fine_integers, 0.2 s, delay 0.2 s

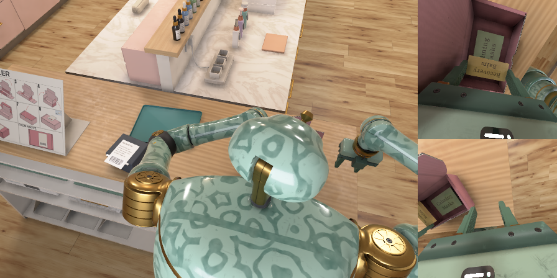R 461 -242 161, 17 8 -98, 1 -100 -8, 50. L 458 3 107, 10 -32 -94, -96 -29 -1, 84. Base. Camera -229 -1 1007, 61 19 -76, 28 -96 -2
46132,-24212,16095,-30502,-123,-2640,4972,45784,254,10695,23434,-17323,4115,8414,0,0,0

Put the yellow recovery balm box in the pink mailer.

46131,-24199,16097,-30508,-122,-2638,4972,45835,365,7222,23385,-17264,4110,7771,6,12,-1
